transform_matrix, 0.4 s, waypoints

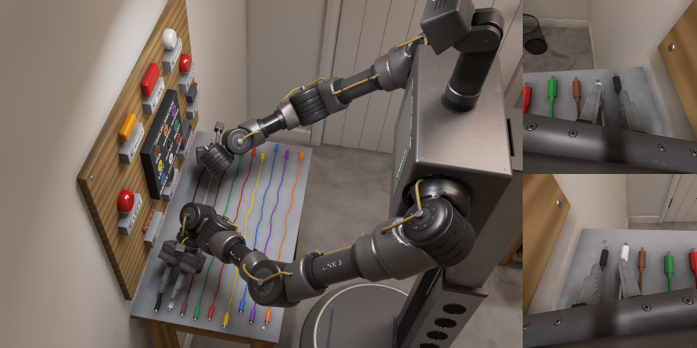R 645 -244 897, 24 -72 -64, -95 -32 0, 25. L 638 256 896, 23 73 -64, 95 -31 -1, 25. Base. Camera 288 861 2198, 11 -62 -78, -98 -20 1
right matrix: 0.207 -0.947 0.244 0.645 -0.611 -0.320 -0.724 -0.244 0.764 0.001 -0.645 0.897; gripper: 0.025
left matrix: 0.202 0.952 0.229 0.638 0.609 -0.305 0.732 0.256 0.767 -0.008 -0.642 0.896; gripper: 0.025
base: 0.000 0.000 0.000

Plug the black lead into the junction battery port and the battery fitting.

right matrix: 0.219 -0.940 0.262 0.665 -0.606 -0.342 -0.718 -0.263 0.764 -0.002 -0.645 0.886
left matrix: 0.214 0.940 0.264 0.662 0.602 -0.340 0.723 0.274 0.770 0.004 -0.639 0.885
